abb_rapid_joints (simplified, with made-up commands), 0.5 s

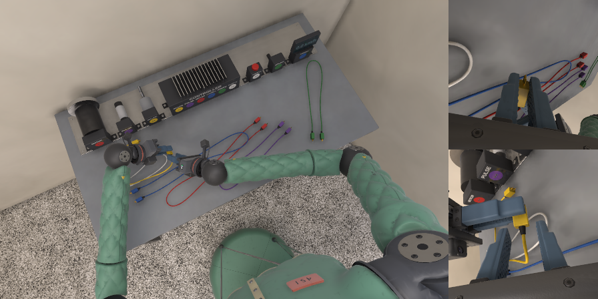R joints 27 28 -67 115 -4 -51 -77, 638 100 89, 70 50 -51, -1 -71 -71, 31. L joints 17 28 -26 103 -107 81 30, 677 112 82, -2 -71 -71, -2 -71 71, 12. Torso joints 863. Base. Camera 317 57 1141, 24 -13 -96, -45 -89 1
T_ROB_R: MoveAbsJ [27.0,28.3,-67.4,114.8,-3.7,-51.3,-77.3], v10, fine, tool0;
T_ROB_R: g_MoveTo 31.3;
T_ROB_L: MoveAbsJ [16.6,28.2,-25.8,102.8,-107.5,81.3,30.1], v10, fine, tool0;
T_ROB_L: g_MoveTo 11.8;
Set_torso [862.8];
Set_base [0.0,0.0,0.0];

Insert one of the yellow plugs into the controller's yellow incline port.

T_ROB_R: MoveAbsJ [27.9,27.3,-67.4,112.3,-3.4,-49.9,-77.4], v40, fine, tool0;
T_ROB_L: g_MoveTo 0.0;
Set_base [0.1,0.1,0.0];
